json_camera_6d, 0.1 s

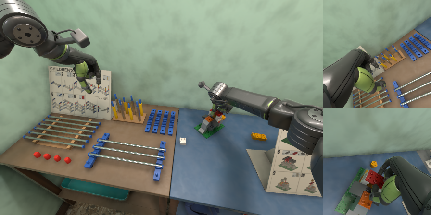R 298 34 723, -6 74 68, 82 -35 45, 15, tips 18 26 106, 17 66 107, 6 45 62, -10 42 56, -22 42 51. L -233 -76 450, 0 76 65, -17 64 -75, 25, tips 15 -19 125, 15 -75 125, 6 -44 74, -10 -40 67, -21 -39 59. Base. Camera 597, 0 -76 -65
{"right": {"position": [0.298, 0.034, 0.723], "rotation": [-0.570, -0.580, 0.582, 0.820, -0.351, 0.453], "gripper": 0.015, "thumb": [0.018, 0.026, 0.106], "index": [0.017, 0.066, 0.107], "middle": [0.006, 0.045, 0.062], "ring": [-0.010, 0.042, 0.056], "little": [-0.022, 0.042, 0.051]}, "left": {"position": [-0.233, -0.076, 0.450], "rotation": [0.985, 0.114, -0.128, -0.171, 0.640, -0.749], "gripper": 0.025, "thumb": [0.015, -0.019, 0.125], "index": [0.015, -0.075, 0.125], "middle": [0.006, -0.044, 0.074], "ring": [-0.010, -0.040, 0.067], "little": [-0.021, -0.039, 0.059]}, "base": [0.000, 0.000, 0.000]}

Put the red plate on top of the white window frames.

{"right": {"position": [0.299, 0.035, 0.722], "rotation": [-0.570, -0.579, 0.583, 0.820, -0.351, 0.453], "gripper": 0.000, "thumb": [0.017, 0.031, 0.104], "index": [0.018, 0.060, 0.105], "middle": [0.006, 0.044, 0.063], "ring": [-0.010, 0.042, 0.056], "little": [-0.021, 0.042, 0.051]}, "left": {"position": [-0.234, -0.076, 0.450], "rotation": [0.985, 0.114, -0.127, -0.171, 0.640, -0.749], "gripper": 0.025, "thumb": [0.015, -0.019, 0.125], "index": [0.016, -0.075, 0.125], "middle": [0.006, -0.044, 0.074], "ring": [-0.010, -0.040, 0.067], "little": [-0.021, -0.039, 0.059]}, "base": [0.000, 0.000, 0.000]}
